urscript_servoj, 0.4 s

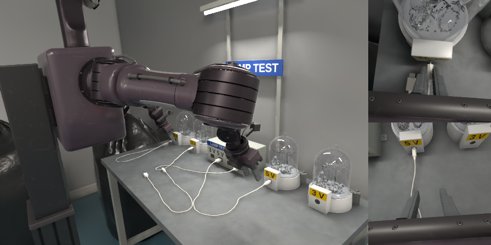R joints 78 78 -98 122 -51 -30 123, 469 -301 932, 48 0 -88, 0 -100 0, 37. L joints 52 61 -69 72 -45 -13 89, 599 436 843, 44 0 -90, -1 -100 0, 11. Torso joints 782. Base. Camera -113 -792 1329, 53 80 -26, 82 -57 -7
servoj([1.3581, 1.3615, -1.7045, 2.1296, -0.8820, -0.5322, 2.1549]) # right
rq_move(168) # right
servoj([0.9111, 1.0641, -1.2117, 1.2499, -0.7797, -0.2304, 1.5523]) # left
rq_move(230) # left
set_torso([0.782])
set_base([0.000, 0.000, 0.0000])

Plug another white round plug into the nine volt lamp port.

servoj([1.3580, 1.3496, -1.7043, 2.1155, -0.8842, -0.5279, 2.1555]) # right
servoj([0.9452, 1.0021, -1.2139, 1.1621, -0.7887, -0.2343, 1.5154]) # left
rq_move(255) # left
set_base([0.000, 0.000, 0.0012])
